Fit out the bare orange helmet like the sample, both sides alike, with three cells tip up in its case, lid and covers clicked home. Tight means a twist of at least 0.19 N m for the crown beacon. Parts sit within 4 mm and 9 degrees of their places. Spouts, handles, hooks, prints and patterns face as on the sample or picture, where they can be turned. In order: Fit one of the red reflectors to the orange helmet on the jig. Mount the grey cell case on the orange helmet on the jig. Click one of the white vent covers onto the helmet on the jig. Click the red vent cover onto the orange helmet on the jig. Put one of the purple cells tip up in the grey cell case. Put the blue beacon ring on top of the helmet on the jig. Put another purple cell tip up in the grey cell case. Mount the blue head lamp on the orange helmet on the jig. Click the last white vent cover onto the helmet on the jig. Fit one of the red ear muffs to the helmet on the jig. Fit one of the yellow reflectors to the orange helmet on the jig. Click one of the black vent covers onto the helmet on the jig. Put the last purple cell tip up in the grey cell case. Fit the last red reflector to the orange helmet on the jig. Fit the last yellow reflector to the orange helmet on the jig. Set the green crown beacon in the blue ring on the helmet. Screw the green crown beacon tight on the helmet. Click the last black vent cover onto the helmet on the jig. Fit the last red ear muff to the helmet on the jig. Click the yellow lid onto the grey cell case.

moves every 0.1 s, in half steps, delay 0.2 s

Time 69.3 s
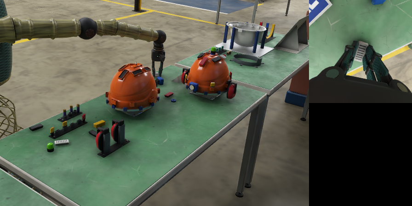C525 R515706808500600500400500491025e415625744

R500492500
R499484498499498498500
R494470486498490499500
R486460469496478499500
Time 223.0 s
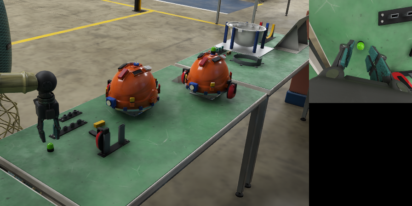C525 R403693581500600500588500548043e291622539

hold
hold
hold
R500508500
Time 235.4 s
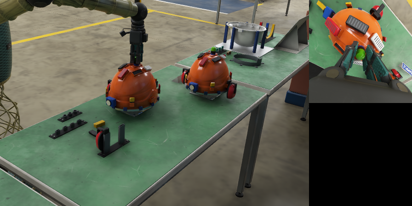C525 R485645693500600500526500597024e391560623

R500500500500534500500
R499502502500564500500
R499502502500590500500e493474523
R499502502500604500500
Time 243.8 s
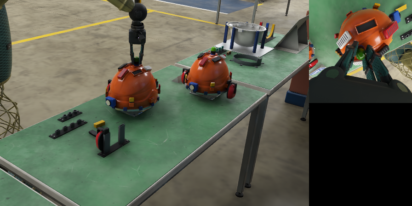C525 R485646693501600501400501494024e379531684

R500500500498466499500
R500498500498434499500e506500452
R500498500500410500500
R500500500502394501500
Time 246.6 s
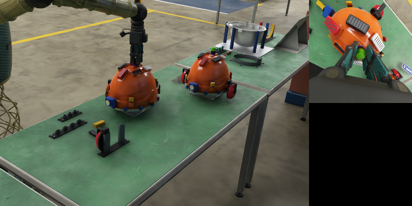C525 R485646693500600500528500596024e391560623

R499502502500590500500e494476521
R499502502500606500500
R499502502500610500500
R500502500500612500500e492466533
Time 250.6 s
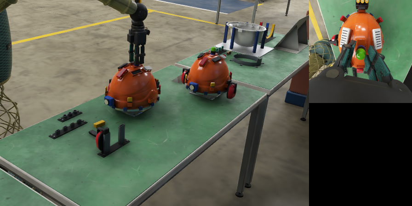C525 R485646693500600500573500431036e386542643

R498500499500390500500
R498500501500388500500e511538453
R499500502500386500500
R500502500500386500500
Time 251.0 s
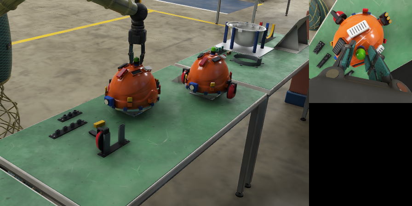C525 R485646693500600500600500508036e388549633

R498500499502388501500
R498498501500390500500e508538465
R500500500500402500500
R500502500500420500464
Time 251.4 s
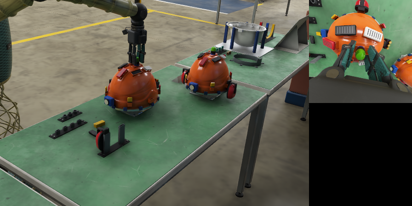C525 R485646693500600500561500579036e390557625

R500500500500452500500
hold
hold
R499498502500506500500
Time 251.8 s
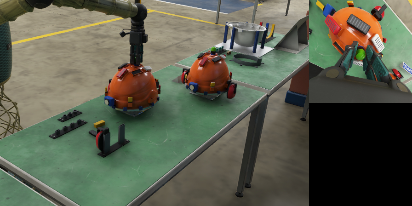C525 R485646693500600500526500597024e391561623

R499500502500532500500
R499500502500564500500
R498502501500590500500e494478519
R499502502500606500500
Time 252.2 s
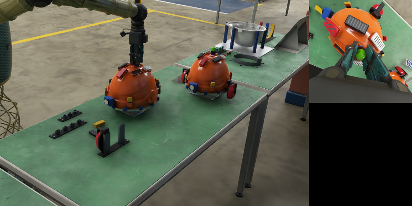C525 R485646693500600500547500588024e391558625

R498502501500614500500
R497502503500618500500e492464535
R497500503499616502500
R499502504499616502500
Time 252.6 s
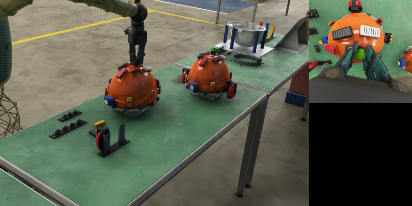C525 R485646693501600500595499530024e389552630

R498502501499618502500e491466545
R498502501500618500500
R498500501500616500500
R498500501500618500500
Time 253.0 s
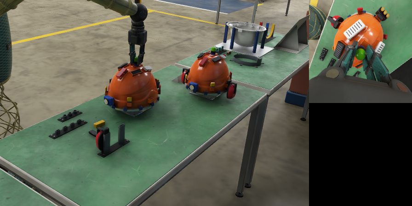C525 R486646693500600500587500451024e387545639

R498500501500618500500e491470554
R499500502499616502500
R498500499502620501500
R498500501500616500500
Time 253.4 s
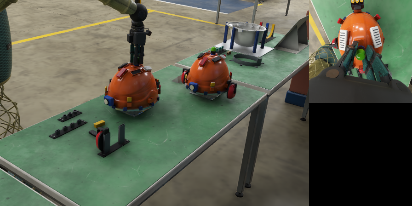C525 R486646693500600500523500403025e385538651

R498500499499614502500
R498500501499614502500e488482569
R498500499498604499500
R498500499498586499500
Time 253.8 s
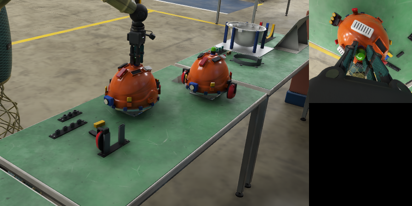C525 R486647693500600501445501416024e382533665

R500500500499556502500
hold
R498500499500506500500
hold
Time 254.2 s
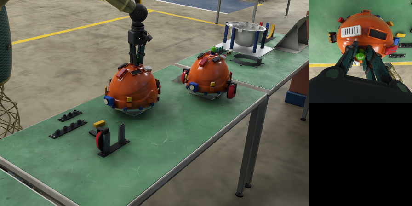C525 R486647693500600501417501444024e381532672

R498500499500502500514
hold
hold
hold
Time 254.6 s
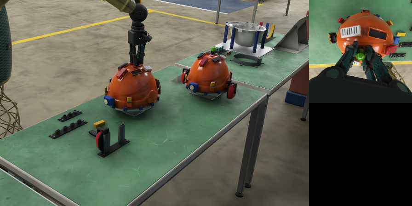C525 R485647693500600500417501445035e381532672

R499498502
R500492500
R500484500
R500470500
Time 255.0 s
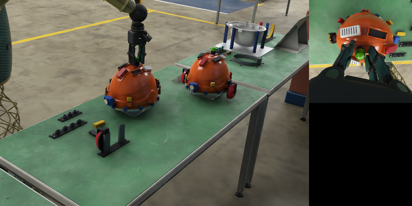C525 R485646693500600500417501445038e381532673

R498458499
R493450490500498500500e480478484
R485452473500496500505e474474474
R471466448500496500500e469468462
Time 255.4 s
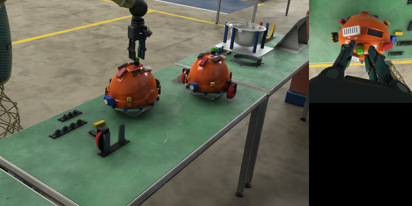C525 R485638692500600500417501444038e378529671

R459488428500494500500e467470449
R451514411500492500500e467474436
R444536400500490500500e471482429
R444552398500490500500e477490429
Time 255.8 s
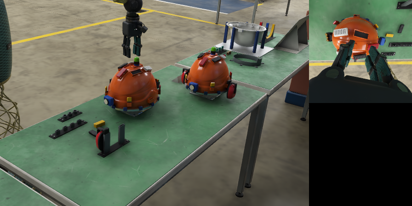C525 R477635677501600500419501441043e371522661

R446564401499490502500e484498433
R448574408499490502500e493506438
R450582413498492499500e501514440
R455590420498492499500
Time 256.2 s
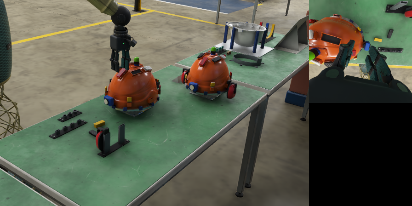C525 R465648656501600501424501435043e367521645

R458594423499492502500
R459596426499492502500
R457598425500492500500
R457596425498492499500
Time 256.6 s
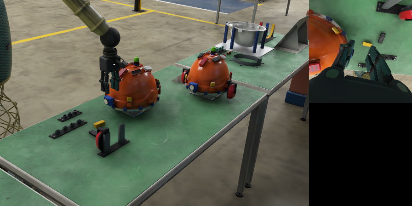C525 R456669639500600501428500430043e370527633

R459596428498494499500e518544447
R465586434498494499500e515544448
R467576442500494500500e513540456
R476552460e510528472
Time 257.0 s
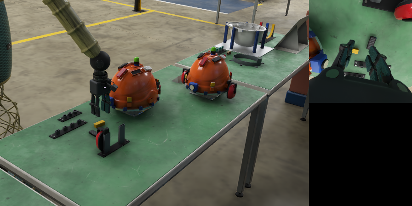C525 R448690623500600500432500427043e373537621

R486530477
R493512490
hold
hold
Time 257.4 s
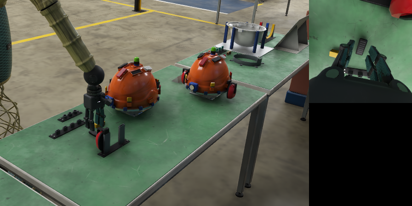C525 R444698616500600500433501426043e375541617

R499498502500498500500
hold
R500500500
hold
hold
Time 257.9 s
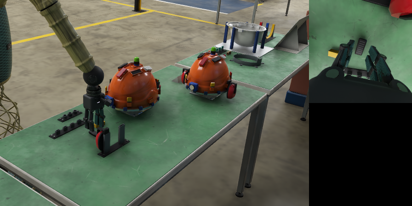C525 R444698616501600500434501425043e375541617

R499506502
R499514502
R502522501
R502528501
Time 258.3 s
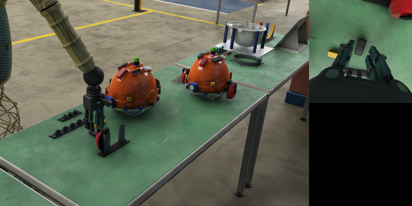C525 R444699616500600500434501425043e376543617

R500528500
R500524500
R500514500
R498506501
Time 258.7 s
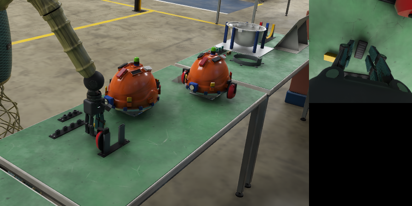C525 R444705616500600500434500425043e379546617

hold
R499500502
R500500500498500499460
R500500500498500499460
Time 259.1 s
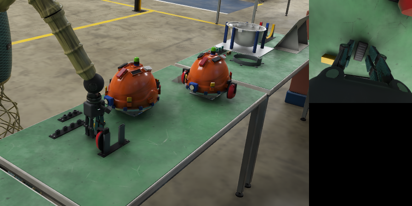C525 R444706616500600500434501425043e379547617

R499498502500500500460
R499498502500500500473
R500500500
hold
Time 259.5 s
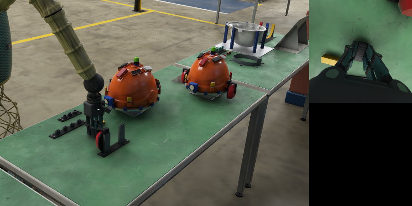C525 R444706616501600500434500425025e380547618

hold
hold
R500492500
R501482502
R507464510502494501500
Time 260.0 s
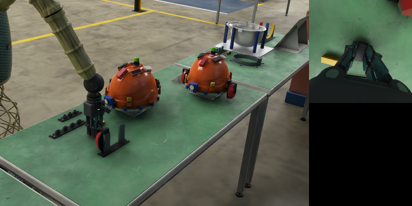C525 R444706616501600500434500425025e379546618

R516446523506484502500
R531426538510472503500
R543416554512462503500e467488463
R554410566514452502500
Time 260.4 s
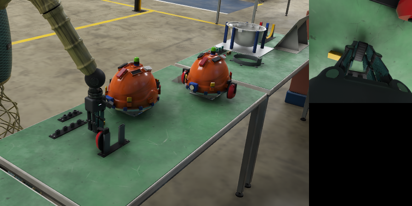C525 R447697620500600502440502420025e374542615

R558410571516448501500
R562408574519446499500
R561408576519446499500
R561410576520446497500
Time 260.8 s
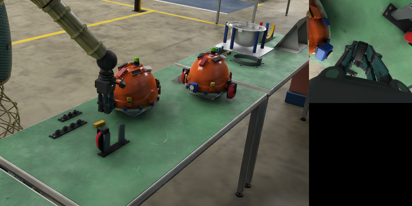C525 R458677634496599512472510405025e371543608

R563410577522446496500
R564416579523446494500
R566422582524444490500e537544502
R565440584524444488500
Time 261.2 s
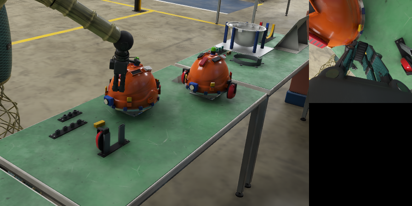C525 R471658650491597523512524404025e374548607

R562458581524448488500
R549484568521458492500
R534502554515470492500
R517512534510484495500
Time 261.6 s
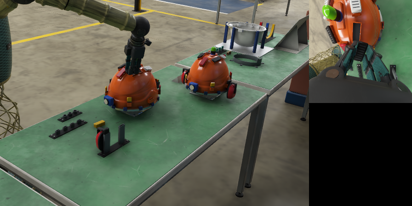C525 R484646667486593535550537421025e384558611

R503512518
hold
R499502502500500500500
hold
